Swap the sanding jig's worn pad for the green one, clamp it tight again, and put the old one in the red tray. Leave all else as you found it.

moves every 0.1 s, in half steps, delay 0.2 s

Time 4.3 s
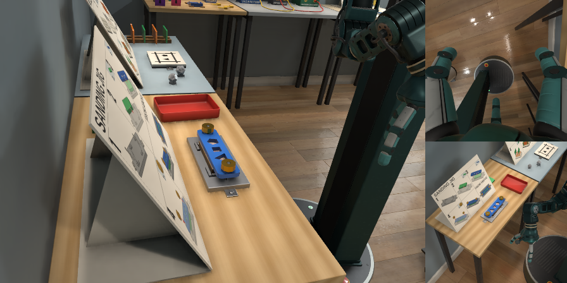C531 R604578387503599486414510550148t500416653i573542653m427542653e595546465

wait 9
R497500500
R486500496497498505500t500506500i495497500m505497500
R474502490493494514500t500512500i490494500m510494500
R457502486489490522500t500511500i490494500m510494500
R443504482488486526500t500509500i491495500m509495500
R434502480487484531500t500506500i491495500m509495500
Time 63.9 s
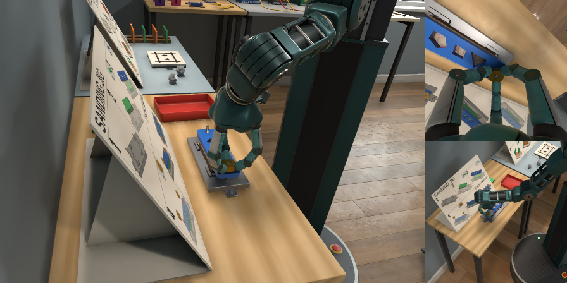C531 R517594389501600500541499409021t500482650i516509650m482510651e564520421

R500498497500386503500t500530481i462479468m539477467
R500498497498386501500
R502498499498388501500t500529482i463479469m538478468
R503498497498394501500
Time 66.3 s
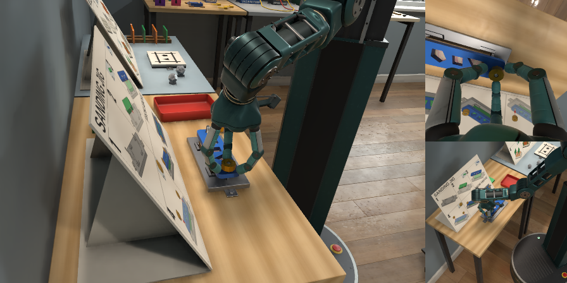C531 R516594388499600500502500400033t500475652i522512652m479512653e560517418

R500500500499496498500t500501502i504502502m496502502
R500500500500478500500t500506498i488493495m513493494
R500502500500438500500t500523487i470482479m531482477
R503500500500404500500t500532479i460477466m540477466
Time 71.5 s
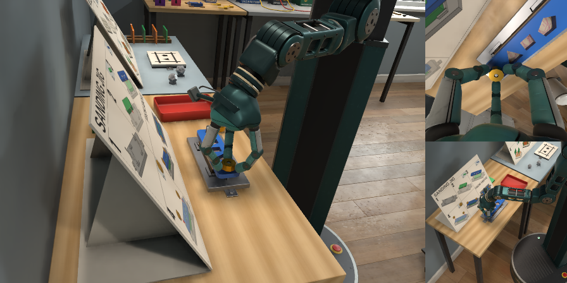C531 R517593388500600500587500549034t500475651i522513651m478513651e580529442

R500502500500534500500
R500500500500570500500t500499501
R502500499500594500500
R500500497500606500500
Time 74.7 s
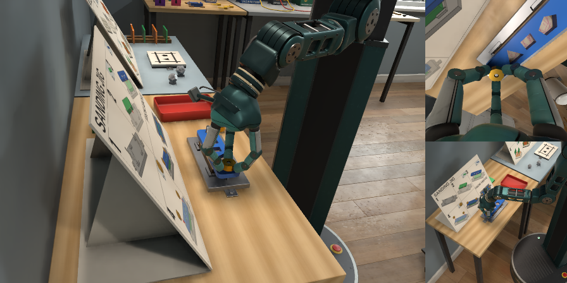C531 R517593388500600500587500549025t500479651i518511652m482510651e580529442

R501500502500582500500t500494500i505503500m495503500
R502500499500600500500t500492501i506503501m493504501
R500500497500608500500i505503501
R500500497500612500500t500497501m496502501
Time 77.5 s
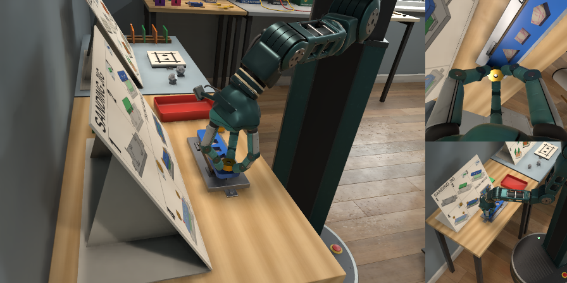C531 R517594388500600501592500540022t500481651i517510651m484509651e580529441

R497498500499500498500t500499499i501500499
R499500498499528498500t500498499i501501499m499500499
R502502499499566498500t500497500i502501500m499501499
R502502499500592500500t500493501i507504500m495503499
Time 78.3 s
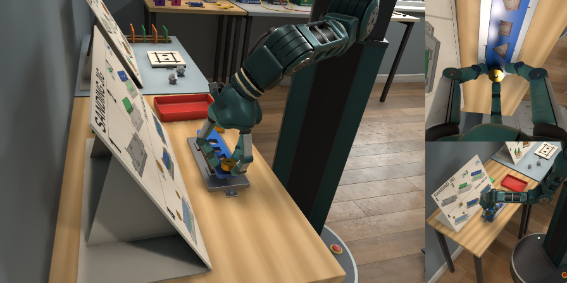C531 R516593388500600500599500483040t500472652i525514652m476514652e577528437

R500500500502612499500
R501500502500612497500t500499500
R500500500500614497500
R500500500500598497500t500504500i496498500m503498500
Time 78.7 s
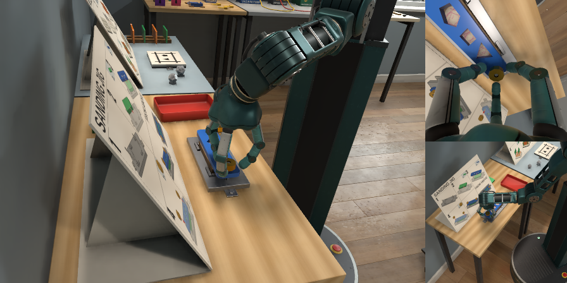C531 R516593388499600499555500417043t500471652i526515653m474515652e569523425

R500498500502556496500t500510500i491495500m508496500
R501500502500520497500t500502499i496497498m503498499
Rt500514494i480489490m519489491
R503500500500500500500t500503500i497498500m502499500
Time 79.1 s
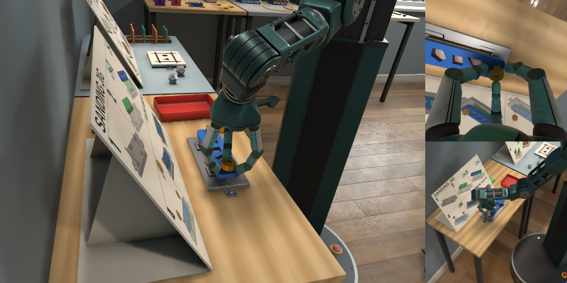C531 R516593388500600500502500400032t500476652i521512653m478513652e560517418

R500498500t500498502i503502502m497502502
Rt500510495i484491491m515491492
R499500498500482500500t500526484i467481474m533481476
R499502498500442500500t500528484i466480474m533481476
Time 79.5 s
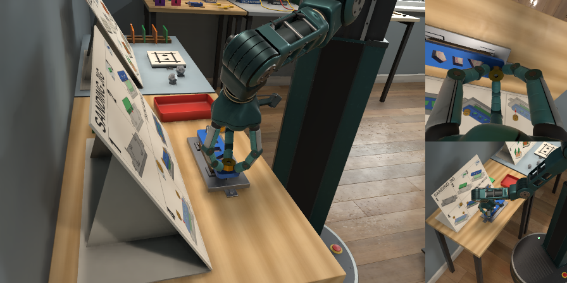C531 R517593388500600500502500400028t500477652i519511652m481511651e560517418

R499498498500404500500t500526486
R499498498498388501500t500529483i464479471m535480472
R499498498498386501500t500532479i461477465m539477465
R499498498498386501500t500534476i458476460m542476460
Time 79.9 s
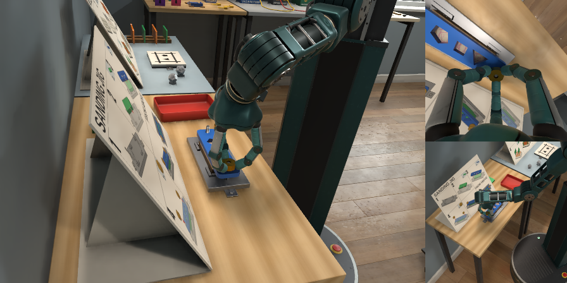C531 R517593389501600500547500412022t500481650i516509650m483510650e565520421

R499498498500386503500
R500498497500386503500
R502498499498390501500
R502498499498396501500
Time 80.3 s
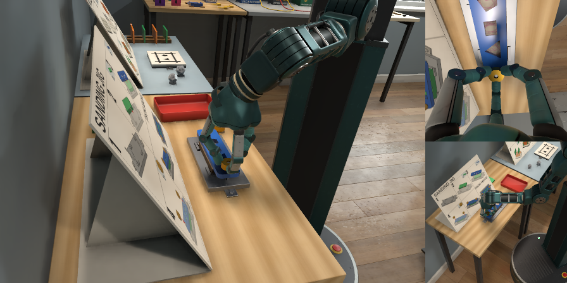C531 R517593389501600500597500475021t500481650i516509650m483510650e575526433

R502498499498406501500t500528483i465480471m536479471
R502498499498438501500t500511495i484491492m516491492
R502498499498472501500t500499500i500500501m500500501
R502498499500494500500t500499500i501500500m499500500
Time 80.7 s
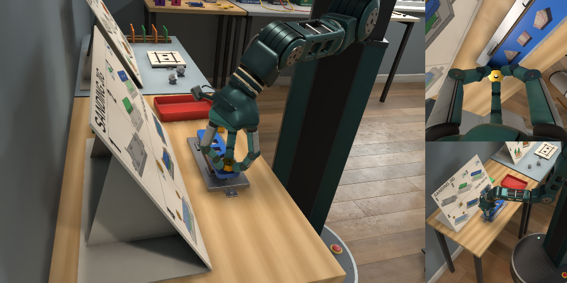C531 R516593389500600500590500544021t500481650i516509650m483510650e580529441

R500500500500506500500t500499499i501500499m499501499
R500502500500538500500t500499499i501500499m499501499
R503502500500574500500t500495500i504502499m496502500
R502500499500598500500t500492501i507504500m494503501
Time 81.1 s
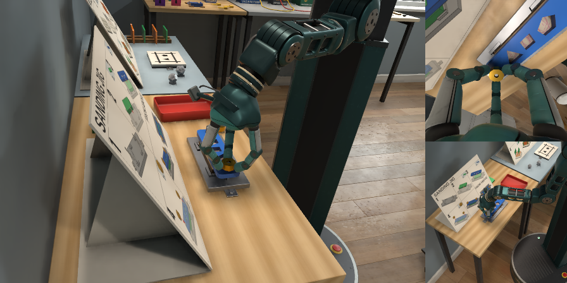C531 R516593388500600500589500545027t500478650i519511651m481511651e580529442

R500500500502608499500t500494502i507504501
R497500500502612499500t500496502
R497500500502614499500i502501501m498501501
R500500500502614499500
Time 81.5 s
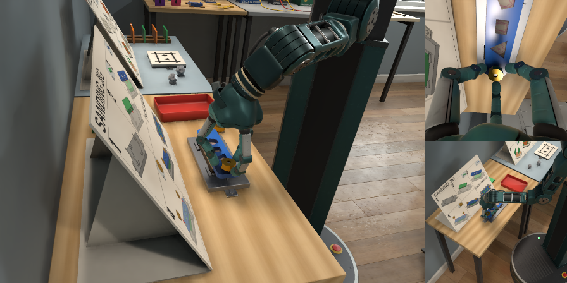C531 R517593388500600499597500477040t500471651i525514651m476514651e577527436

R500500500502614499500m499501501
R500500500502612499500
R500498500502612499500
R501498502502586499500t500506500i495497500m505497500
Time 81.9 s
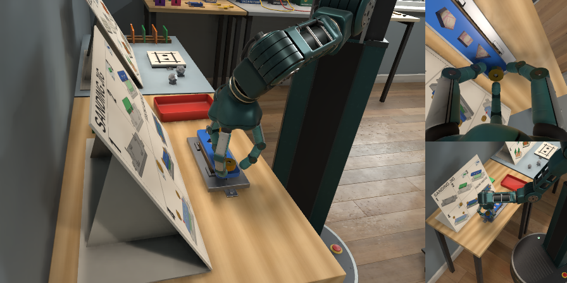C531 R516593388499600499550499413043t500470652i526515652m474515652e568523425

R500498503502544499500t500511500i491495500m509495500
Rt500506498i493496498m508495497
R500500500t500519491i476486487m525486486
Rt500502500i498499500m499500500
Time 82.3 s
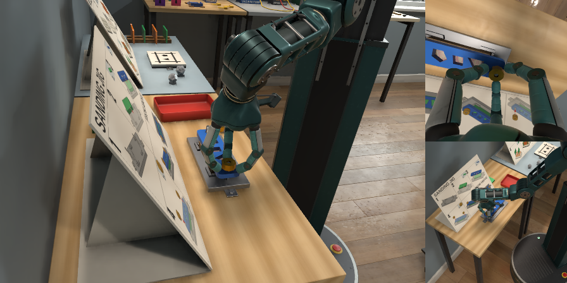C531 R516593388499600500502500400030t500478652i521512652m479512653e560517418

R500500500499496498500t500507498i490494496m511494496
R502498499500466500500t500522488i472484481m528484481
R502500499500426500500t500526484i467481475m533481475
R502500499500398500500t500524486i470483478m530483478
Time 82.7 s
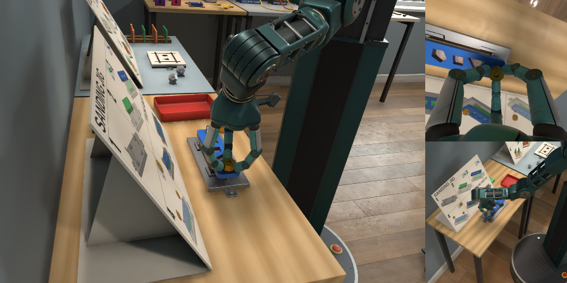C531 R516593388500600500505500400024t500480651i518510651m483510651e560517418

R503500500500388500500t500525485i467481475m532482475
R503498500500386503500t500527483i464479471m535480472
R503498500500386503500t500530480i461478466m537479467
R503498500500386500500m537479467
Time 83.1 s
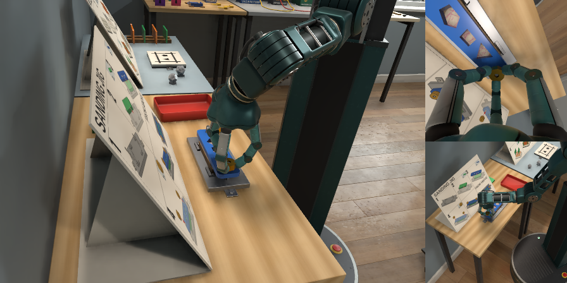C531 R516593388501600500570499428021t500482650i517510651m484509650e568523425

R503498503500386500500m537479468
R503498503498390501500
R503498503497398503500
R500498503497416503500t500519489i473485482m525486483
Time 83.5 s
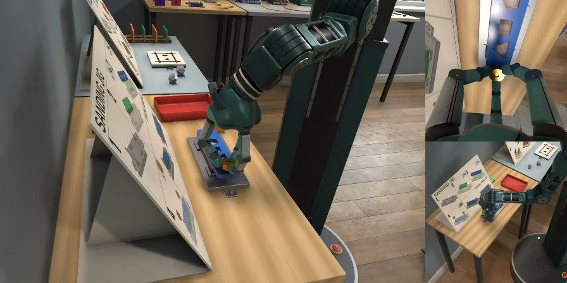C531 R516593388501600501600499501021t500482650i517510651m484509650e577527436

R500498503498450501500t500503499i495497498m505497498
R500498503498480501500t500499500i501500500m499500500
R500498503498498501500t500499500
R500500503500518500500t500499499i501501499m499500499
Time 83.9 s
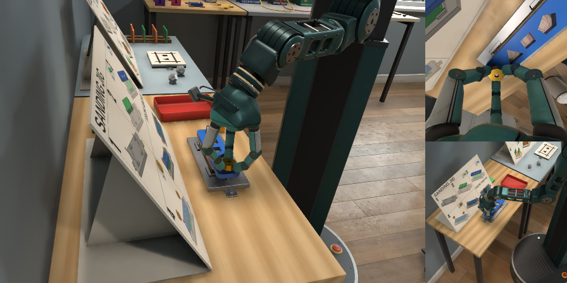C531 R517593388500600500588500548024t500481651i518511651m483510651e580529441

R501500502502552499500t500498499i502501499m499500499
R500500500500584500500t500494500i505503500m495503500
R500500500500602500500t500492501i506503501m493504501
R499500498500608500500t500492502i505503502
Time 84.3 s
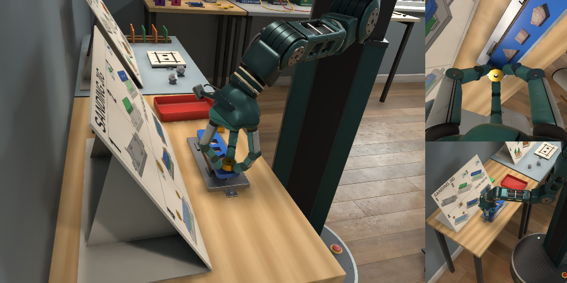C531 R517593388500600500597499526029t500477650i520512650m481511651e580529441

R500500497500612500500t500496501
R500500497500614500500t500499501
R499500498502614499500
R499500498502612499500
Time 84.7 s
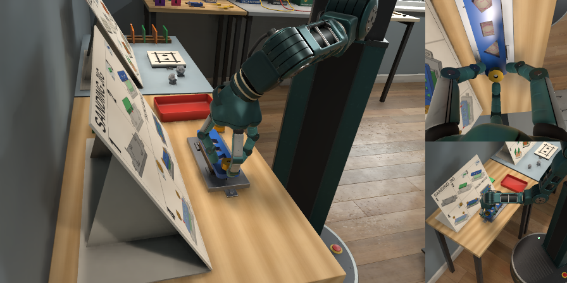C531 R517593389500600499587500450043t500469652i526515652m474515652e574526432

R499498498500612497500
R500498500500606497500t500502500i498499500m501499501
R500498500502570499500t500508500i493496500m506497501
R500500500502530499500t500506500i496498500m504498500
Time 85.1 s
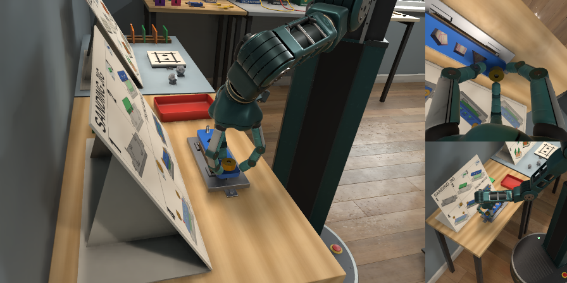C531 R516593388499600500524500403043t500470652i526515652m474515652e564520421

Rt500511496i486492494m514492494
R502500499499498498500t500501500i498499500m502499500
Rt500503501i501501501m502499501
R500498500500488500500t500508497i488493494m510494495
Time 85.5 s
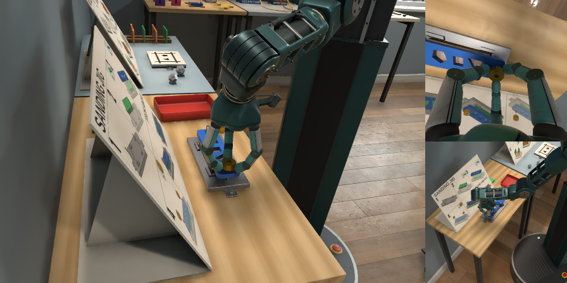C531 R517593388500600500502500400026t500479651i519511651m482510650e560517418

R500500500500452500500t500525486i468482478m531482479
R499500498498412501500t500535475i457475460m541476461
R499498498498392501500t500532479i461477466m539478466
R499496498498388501500t500530480i462478468m538478467
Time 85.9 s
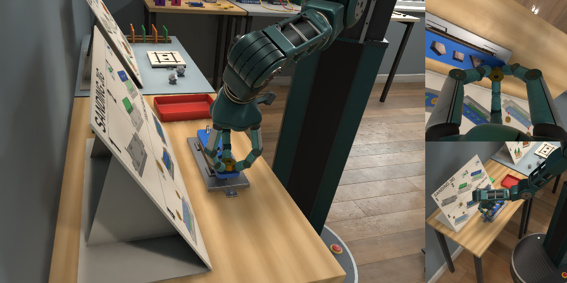C531 R517593388501600500525500403022t500481651i517510651m483510651e562518419

R499496498498388501500
R500496497500388503500t500529481i463479469m538478468
R500496497500388503500
R500496497498388501500
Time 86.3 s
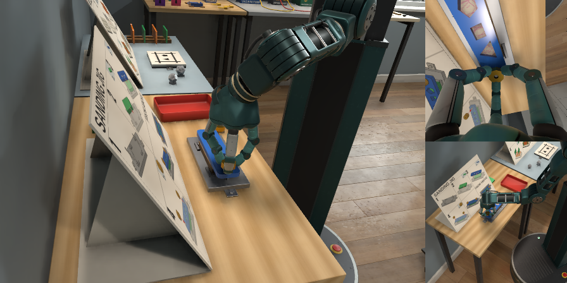C531 R517593389501600500587499451021t500482650i516509651m483510651e572525429

R502496499498394501500
R502496499498400501500t500527483i466481473m534480472
R502496499498428501500t500513494i483490491m518490491
R502496499498466501500t500499500i500500501m501500500
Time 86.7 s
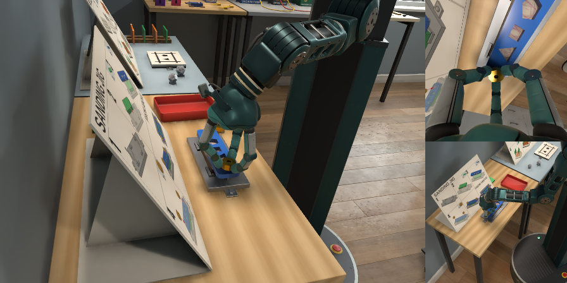C531 R516593389500600501596499527021t500482650i516509651m483510651e579528439

R502496499498490501500t500499500i501500500m499500500
Rt500499499i501500499m499501499
Rt500499499i500500498m499501499
Rt500497500i502501499m497502500
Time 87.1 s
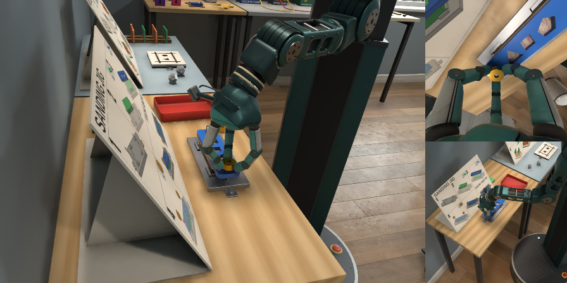C531 R516593388499600500587501549026t500479651i519511652m481511652e580529442

Rt500492501i506503500m494503501
Rt500493502i507504501
Rt500494501i505503501m496502501
R503502503t500497501
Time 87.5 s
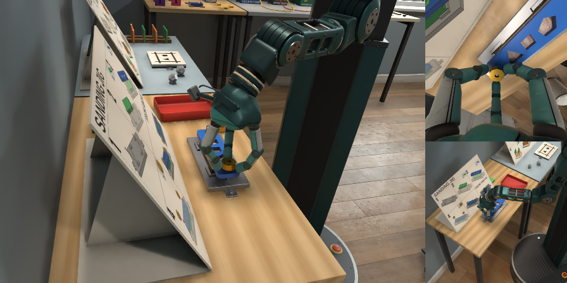C531 R516593388500600500587501549036t500474651i523513651m477513651e580529442

Rm498501501
hold
hold
R500500500502538499500
R502500499500576497500
